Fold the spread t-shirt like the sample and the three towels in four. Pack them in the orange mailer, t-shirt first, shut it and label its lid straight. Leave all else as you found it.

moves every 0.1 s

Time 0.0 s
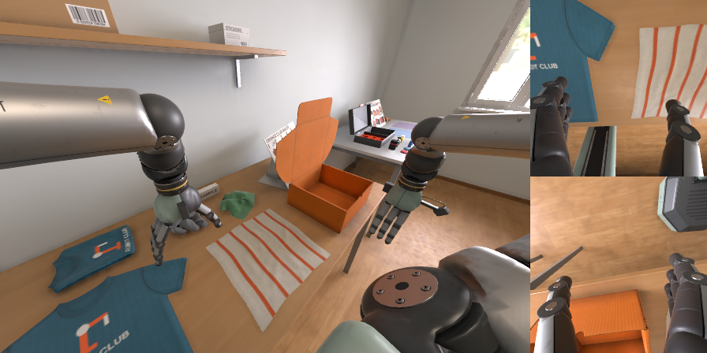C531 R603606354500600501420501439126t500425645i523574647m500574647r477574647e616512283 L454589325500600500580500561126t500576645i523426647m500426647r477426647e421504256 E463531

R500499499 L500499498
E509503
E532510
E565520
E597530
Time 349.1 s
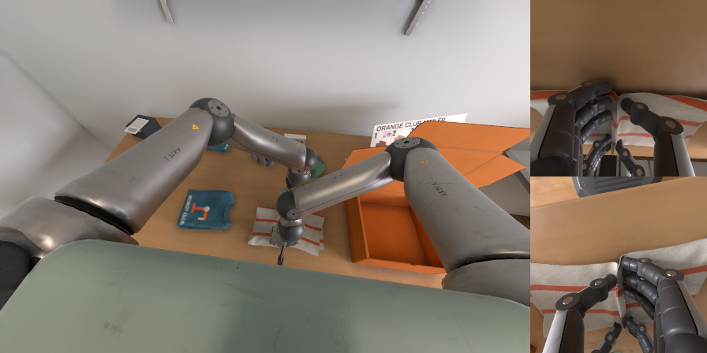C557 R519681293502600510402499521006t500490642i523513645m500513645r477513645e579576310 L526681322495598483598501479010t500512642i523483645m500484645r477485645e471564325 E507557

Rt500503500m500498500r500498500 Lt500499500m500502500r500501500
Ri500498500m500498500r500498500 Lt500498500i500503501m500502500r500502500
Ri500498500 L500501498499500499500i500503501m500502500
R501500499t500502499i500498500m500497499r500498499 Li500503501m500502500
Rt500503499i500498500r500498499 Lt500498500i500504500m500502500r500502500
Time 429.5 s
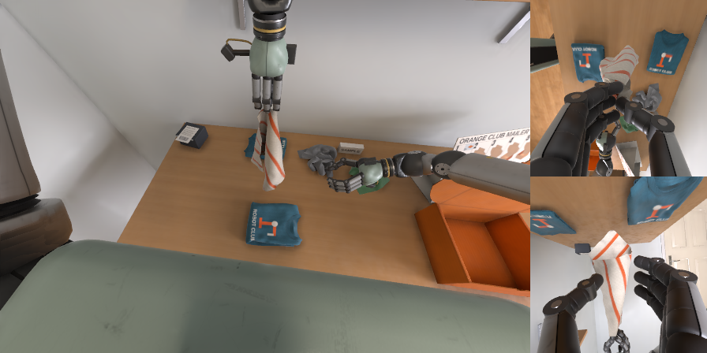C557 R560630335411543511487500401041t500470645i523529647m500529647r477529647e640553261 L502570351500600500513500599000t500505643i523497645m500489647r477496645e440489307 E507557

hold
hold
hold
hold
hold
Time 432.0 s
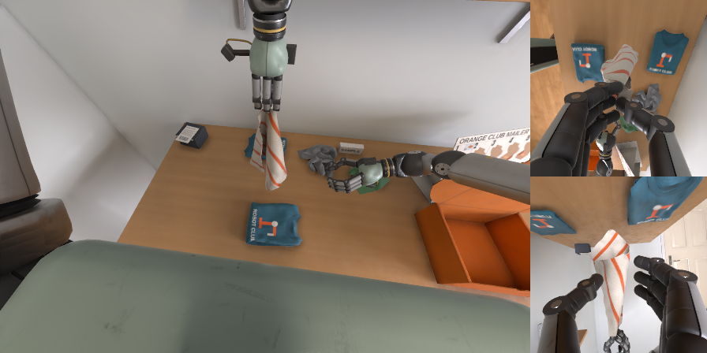C557 R560630335411543511487500401041t500470645i523529647m500529647r477529647e640553261 L502570351500600500513500599000t500505643i523497645m500489647r477496645e440489307 E507557

hold
hold
hold
hold
hold
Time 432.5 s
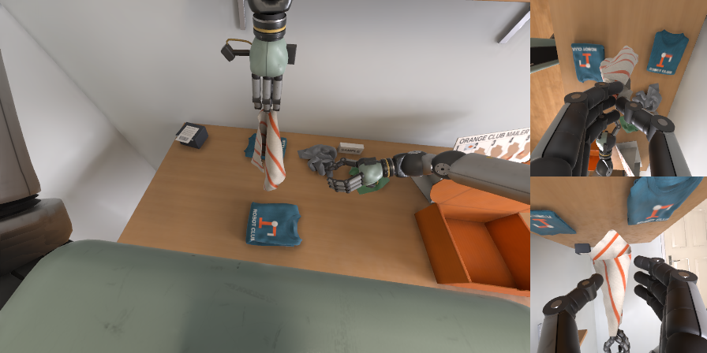C557 R560630335411543511487500401041t500470645i523529647m500529647r477529647e640553261 L502570351500600500513500599000t500505643i523497645m500489647r477496645e440489307 E507557

hold
hold
hold
hold
hold
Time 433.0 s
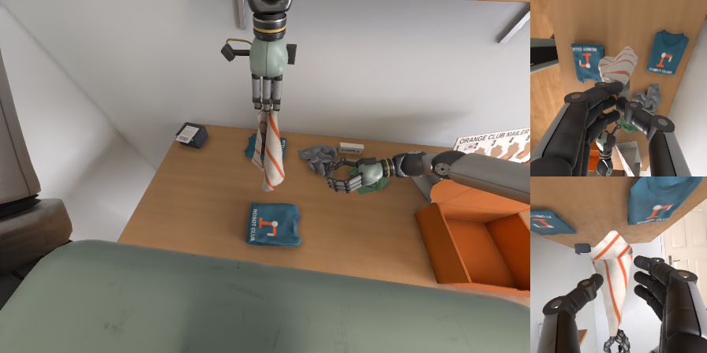C557 R560630335411543511487500401041t500470645i523529647m500529647r477529647e640553261 L502570351500600500513500599000t500505643i523497645m500489647r477496645e440489307 E507557

hold
hold
hold
hold
hold
hold
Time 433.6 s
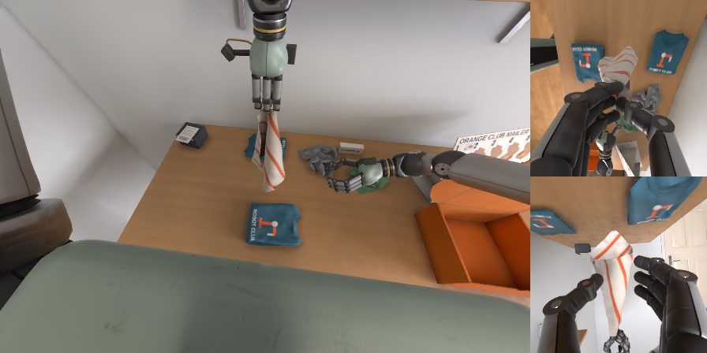C557 R560630335411543511487500401041t500470645i523529647m500529647r477529647e640553261 L502570351500600500513500599000t500505643i523497645m500489647r477496645e440489307 E507557

hold
hold
hold
hold
hold
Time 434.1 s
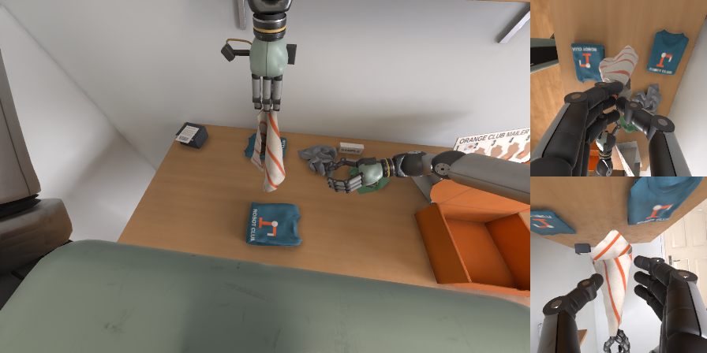C557 R560630335411543511487500401041t500470645i523529647m500529647r477529647e640553261 L502570351500600500513500599000t500505643i523497645m500489647r477496645e440489307 E507557

hold
hold
hold
hold
hold
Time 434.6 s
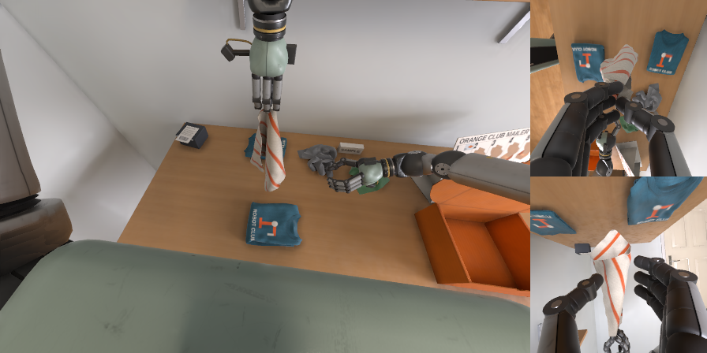C557 R560630335411543511487500401041t500470645i523529647m500529647r477529647e640553261 L502570351500600500513500599000t500505643i523497645m500489647r477496645e440489307 E507557

hold
hold
hold
hold
hold
hold
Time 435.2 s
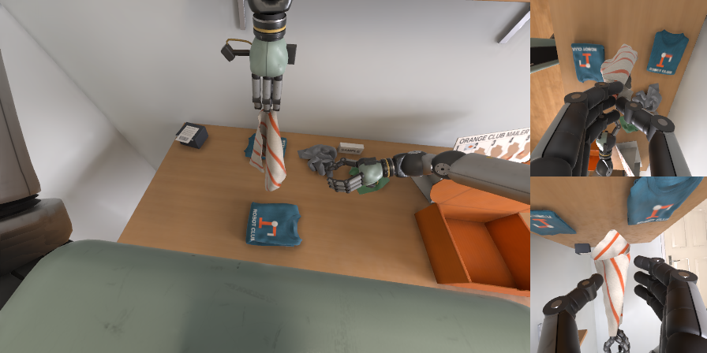C557 R560630335411543511487500401041t500470645i523529647m500529647r477529647e640553261 L502570351500600500513500599000t500505643i523497645m500489647r477496645e440489307 E507557

hold
hold
hold
hold
hold
